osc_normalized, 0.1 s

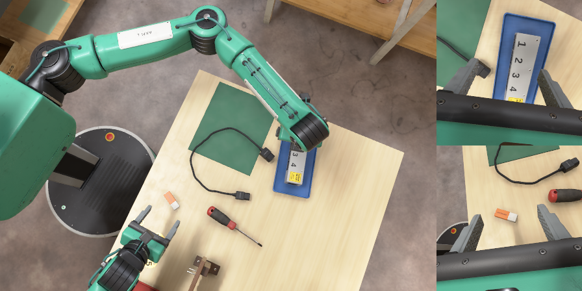R 486 47 146, -3 73 -68, 100 4 0, 80. L 702 440 137, -5 20 -98, 95 30 1, 88. Camera 637 116 1120, -12 19 -98, 87 50 -1

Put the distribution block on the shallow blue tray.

[0.000, 0.000, 0.000, 0.000, 0.000, 0.000, -0.45, -0.017, -0.009, 0.035, 0.000, 0.000, 0.000, -0.60]
